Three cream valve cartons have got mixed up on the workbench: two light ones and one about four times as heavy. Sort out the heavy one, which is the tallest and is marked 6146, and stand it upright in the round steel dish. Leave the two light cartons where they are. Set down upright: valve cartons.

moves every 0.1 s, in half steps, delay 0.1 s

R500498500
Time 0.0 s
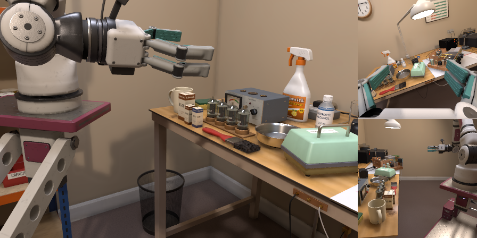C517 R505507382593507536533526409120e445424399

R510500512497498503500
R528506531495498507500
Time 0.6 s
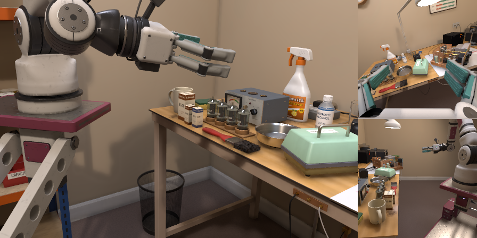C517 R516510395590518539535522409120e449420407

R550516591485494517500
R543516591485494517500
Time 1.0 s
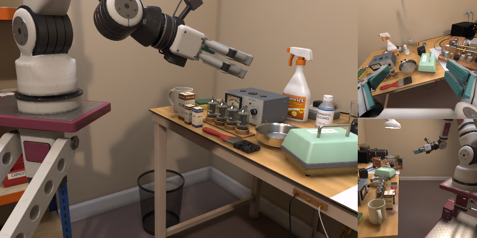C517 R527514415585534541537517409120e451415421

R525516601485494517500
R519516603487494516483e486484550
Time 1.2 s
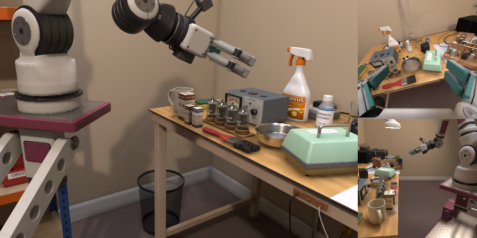C517 R530516426581542541538515409120e451413427

R512516604487494516500e484484547
R507514600487494516474e484486547
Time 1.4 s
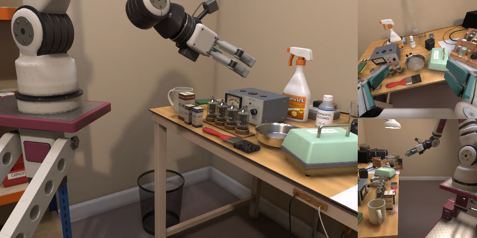C517 R532519437578548540539513409120e449411433

R500516605487494519500e484488547
R494514603487494519487
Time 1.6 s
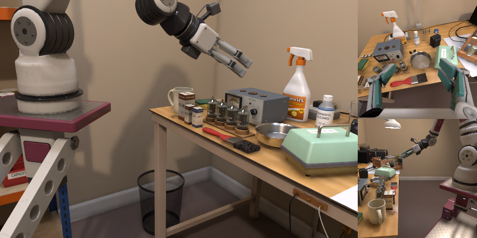C517 R532521449573555539541511409093e448410438

R485514602487494516500
R479516604487492516493
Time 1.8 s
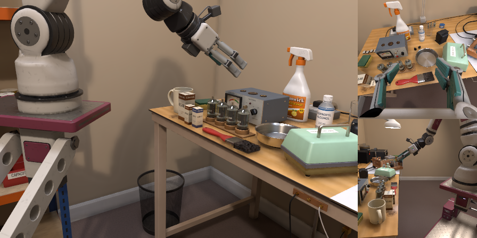C517 R532523460569562538542509410085e446409443

R472516602488492517500
R469514598488494517496
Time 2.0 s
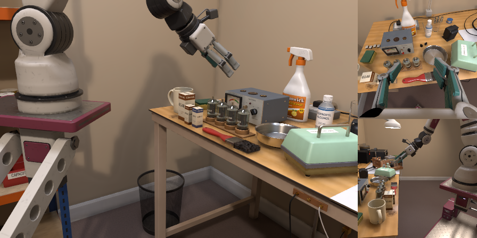C517 R529525472563568536544507411078e444408448

R462514596487494516500
R454516596485494517500
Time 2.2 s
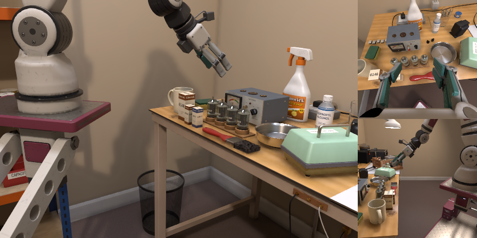C517 R525527482558574534546505411074e443407451

R449516590485494517500
R444516589488492517500
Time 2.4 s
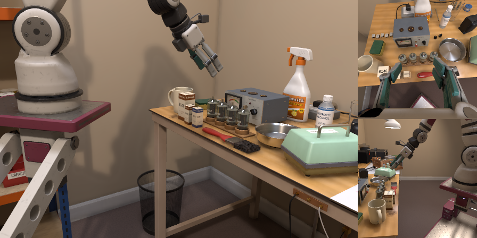C517 R520529493552579531547503412074e442407456

R438516586488492517500
R433518583488492517500
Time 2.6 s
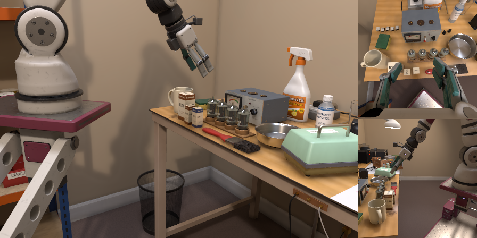C517 R514531502546584528549502413074e441407460

R435528579488494517500
R447544571489494514500
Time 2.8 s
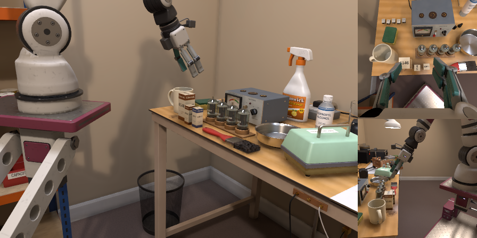C517 R507533511540588525552501414074e439408465

R467552558492494509500
R489552534497498505500
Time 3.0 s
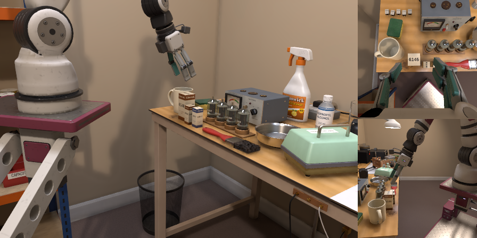C517 R502539518535591522553500415073e440409473

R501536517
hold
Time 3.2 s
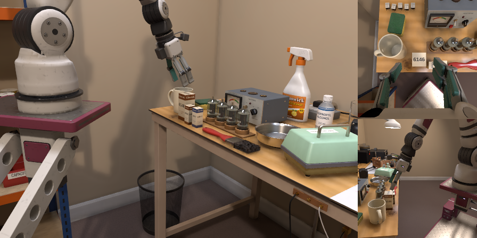C517 R502545521534592521553500415073e443412480

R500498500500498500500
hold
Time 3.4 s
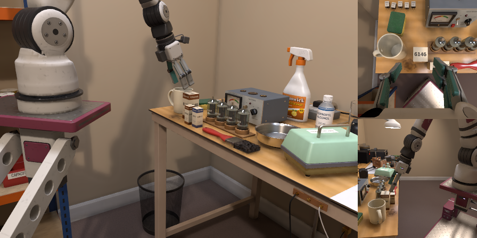C517 R502545522534592521554500416074e444413482

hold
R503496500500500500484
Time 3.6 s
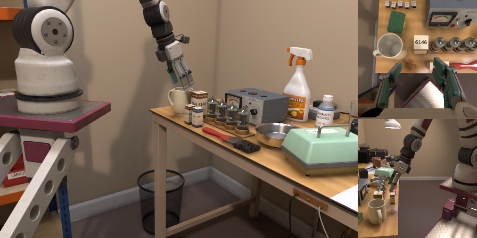C517 R502545522534592521554500416073e444413482

R521500504500502500500
R539508510
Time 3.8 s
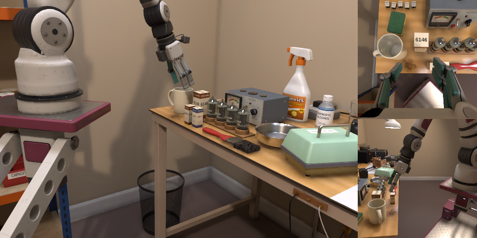C517 R503545522534592521554500416064e444413482

R540518511500502500500
R533526512
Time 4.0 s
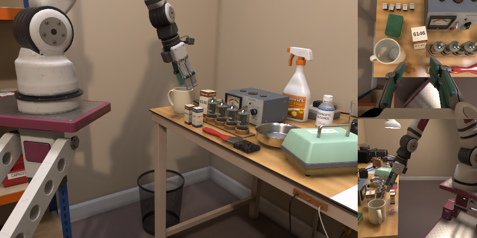C517 R507547523534592521553500415057e448415483

R524532511502502499500
R522534511
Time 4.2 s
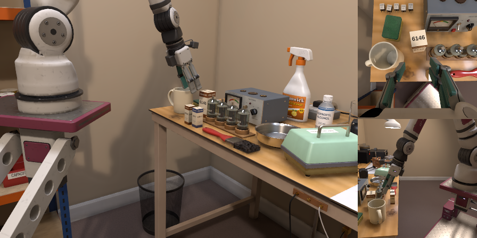C517 R511551525534592521553500415057e452418486

R519536510
R516534510
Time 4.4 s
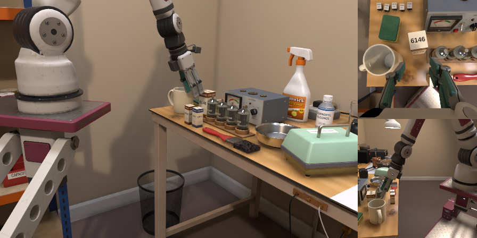C517 R513555526534592521552500415058e455421489

R516532510e519530533
R515528509e517528530
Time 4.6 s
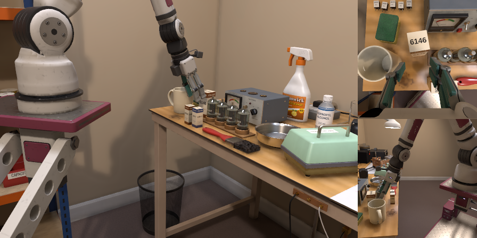C517 R515559527534592521552500415058e458424493

R508516504e510518518
Re502508509
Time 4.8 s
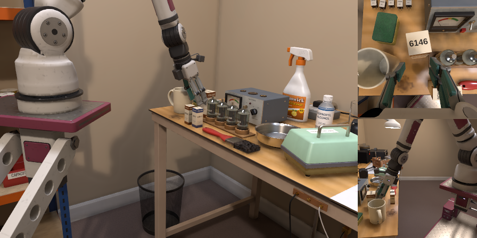C517 R516562528534592521552500415058e460427496

R499496498
R499496498500500500484
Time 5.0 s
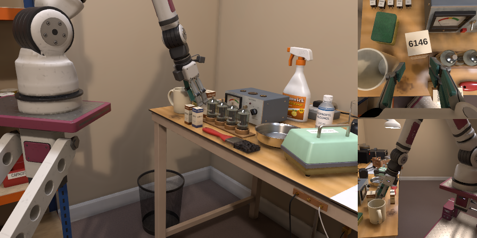C517 R517563528534592521552500415058e460428497

hold
hold
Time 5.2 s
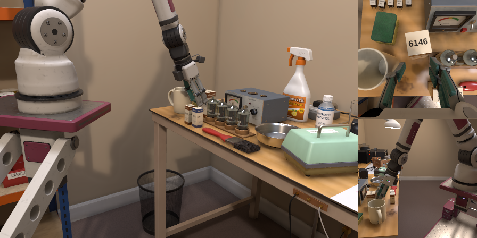C517 R517563528534592521552500415050e460428497

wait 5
R499494498
hold
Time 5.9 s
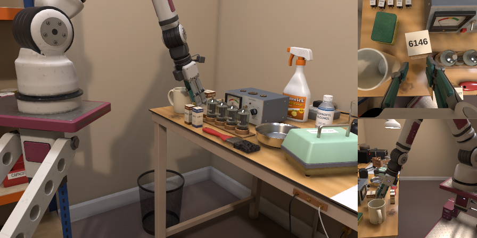C517 R517563528534592521552500415042e460428497

R499494498
hold
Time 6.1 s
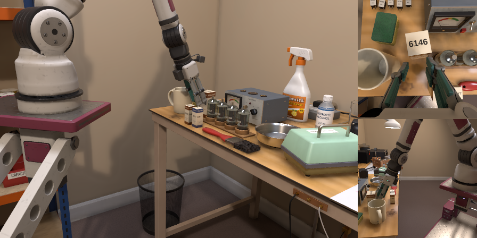C517 R517562528534592521552500415042e460428497

hold
R499496498500500500516
hold
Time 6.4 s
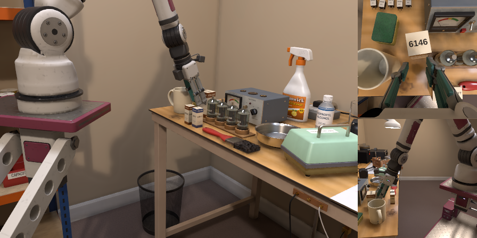C517 R516562528534592521552500415042e460427497

hold
hold
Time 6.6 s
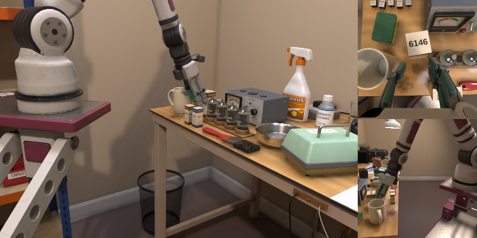C517 R516562528534592521552500415058e460427496

R502496499
R511496501500498500500
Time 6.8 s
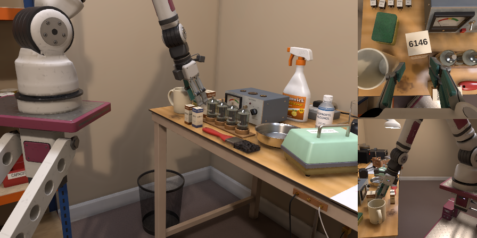C517 R516562528534592521552500415057e460427496

R521494504502494499500
R523492507502492499500
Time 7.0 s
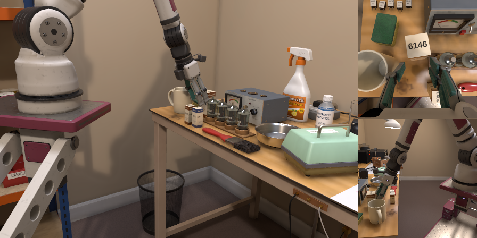C517 R518562529534592521553500415058e461428496

R520492509500490500500
R516494510500490500500
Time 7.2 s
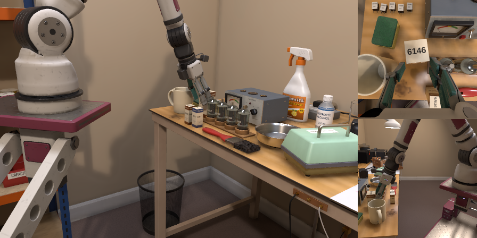C517 R521562530534591523556500417058e463428494

R514494511502490499500
R513494513502490499500
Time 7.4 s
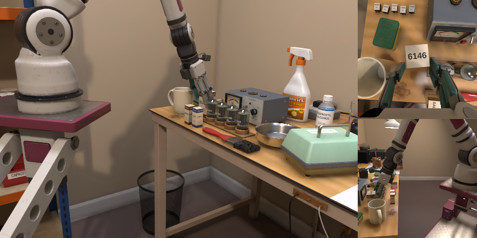C517 R523561531533591524559500419058e466429491

R514494511502490499500
R519492513502492499500
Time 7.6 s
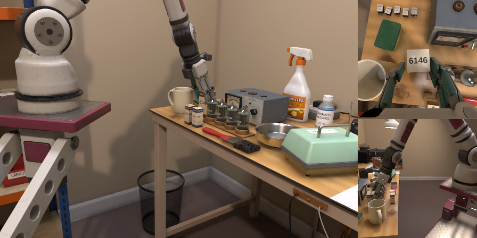C517 R524561533532591525562500422058e468429489

R520492512502494499500
R513492507500496500500
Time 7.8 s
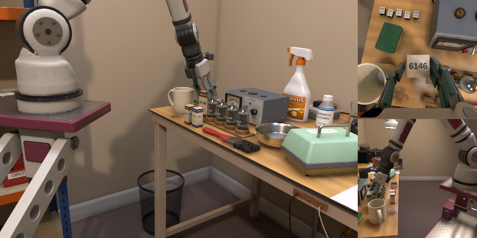C517 R526561534532591527564500424057e471430487

hold
hold
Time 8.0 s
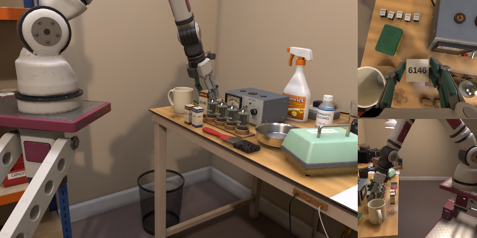C517 R528560535531591527565500424057e473431485

R499498498502500499484
hold
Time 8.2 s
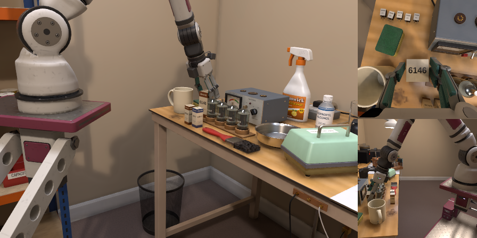C517 R528560535531591527565500424058e473431485

hold
hold
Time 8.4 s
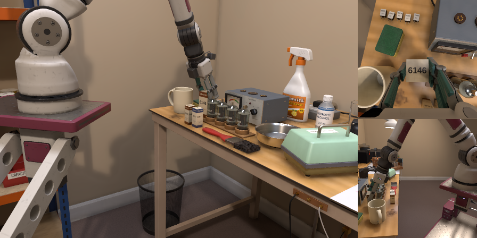C517 R528560535532591527565500424043e473431486

hold
hold
R499482498
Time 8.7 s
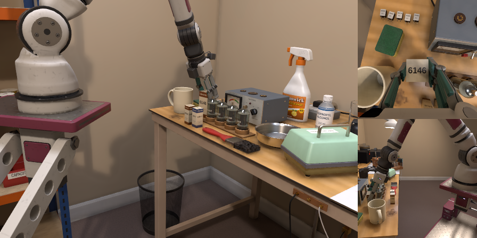C517 R528561535532591527565500424043e473431486

R499464498
R499442498
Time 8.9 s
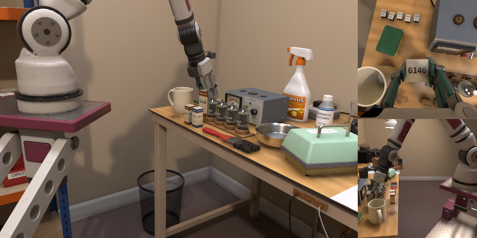C517 R528559535532591527565500424043e473430485

R499432498
R499436498
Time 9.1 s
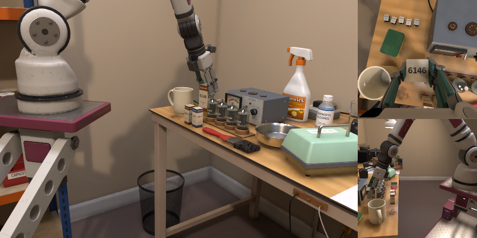C517 R528552535532591527565500424043e472427480

R499450498
R499470498
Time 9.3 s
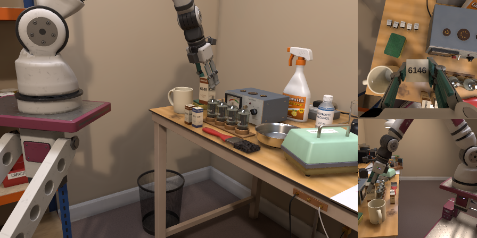C517 R528546535532591527565500424043e470424475

R499488498
hold
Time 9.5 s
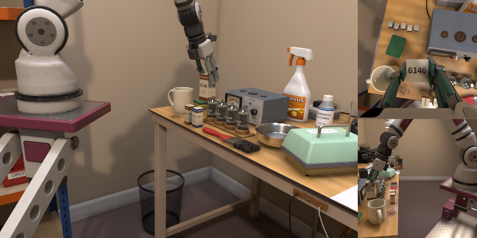C517 R528544535532591527565500424043e470423472

hold
R500468497
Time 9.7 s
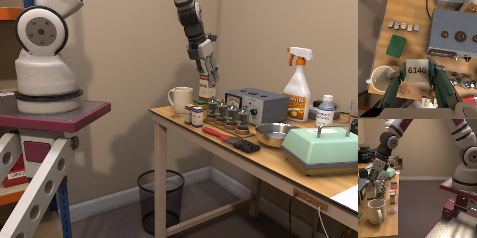C517 R528544535531591527565500424043e470423472

R504440492
R517424471500502500500
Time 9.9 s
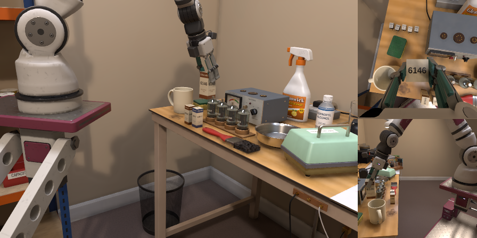C517 R528540535532591527566500424043e469423471

R531428449500504500500
R546450427500508500500e506494428
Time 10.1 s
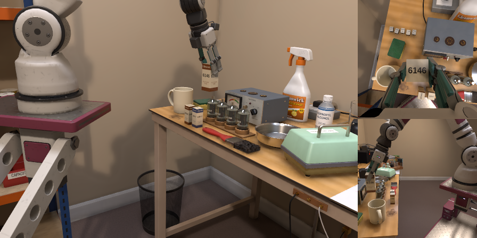C517 R530532531532591527565500424043e467420465

R557476415500512500500e515504433
R562492408500516500500
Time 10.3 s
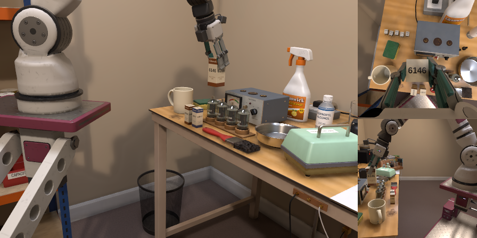C517 R536528523533591526562500421043e467419457

R561496410500518500500
R559496408500520500500
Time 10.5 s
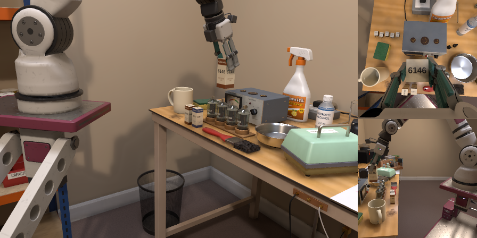C517 R543528513534591524557500418043e469420451

R559498408500522500500
R559496408500522500500e516516459
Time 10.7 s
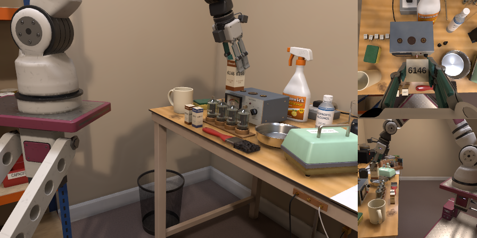C517 R549528503536591521550500414043e470421447

R559496411500522500500e517518458
R559496408500522500500
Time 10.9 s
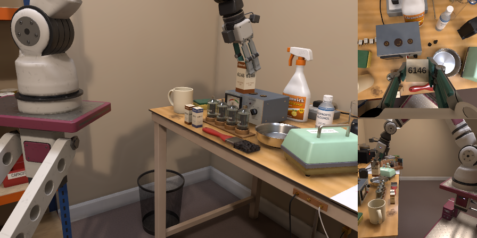C517 R556528493537591518543500410043e472422443

R559496411499520498500
R559506408499518498500
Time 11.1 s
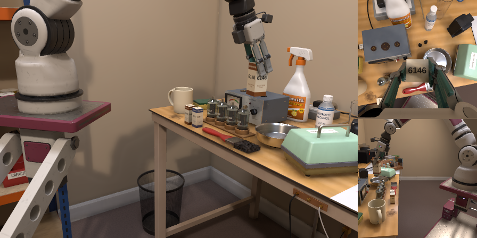C517 R563528484538591515536501407043e474424438

R557518415502514499500
R544544431500510500500
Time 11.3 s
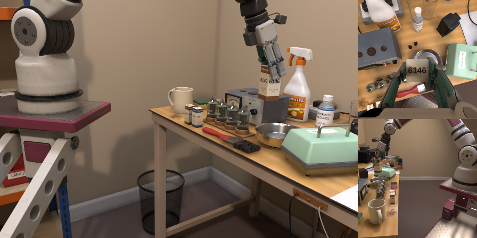C517 R569529474539591512530500405043e476427435

R534568447499506498500
R519570469
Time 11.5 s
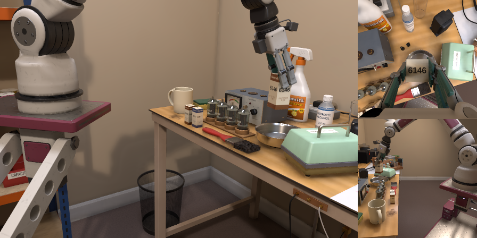C517 R574536467539591511527500404043e480431431

R506554488
R497528500
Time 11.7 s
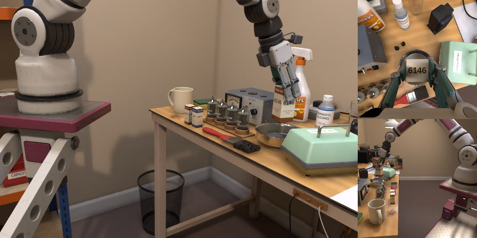C517 R576543464540591511526500404043e484436430

hold
R497496500
